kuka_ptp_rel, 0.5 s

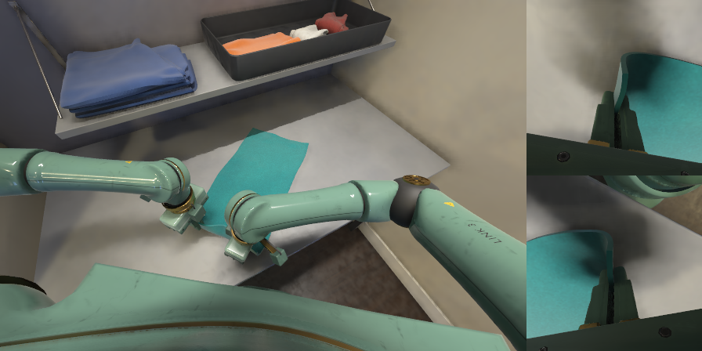R joints 65 3 -98 110 86 -101 66, 255 83 40, -2 15 -99, -96 28 6, 3. L joints 69 60 -99 132 88 -88 -4, 291 221 39, -8 -6 -100, 96 -27 -6, 3. Torso joints 341. Base. Head 9 56. Camera 135 11 564, 55 8 -83, 15 -99 0

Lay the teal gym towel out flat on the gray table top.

R: PTP_REL {A1 -1.43, A2 -0.42, A3 -1.26, A4 -0.69, A5 -2.78, A6 0.63, A7 0.13}
R: GRIP(1.6)
L: PTP_REL {A1 -1.93, A2 -0.03, A3 -0.61, A4 -0.39, A5 -3.23, A6 1.35, A7 -0.03}
L: GRIP(0.6)
